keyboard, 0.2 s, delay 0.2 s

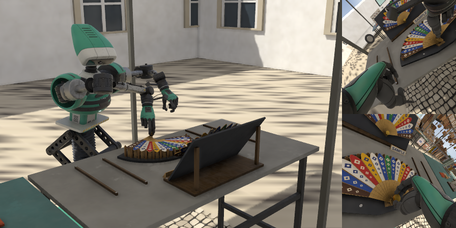R -115 677 1986, 0 100 1, 11 1 -99, 15, tips 15 32 124, 24 61 125, 6 62 126, -10 41 56, -22 41 51. L -20 637 2221, 0 100 0, -65 0 76, 17, tips 17 -24 107, 17 -69 108, 7 -43 74, -10 -40 66, -21 -39 60. Base. Camera 757, 0 28 96, 100 1 0

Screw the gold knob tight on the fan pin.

R> x15
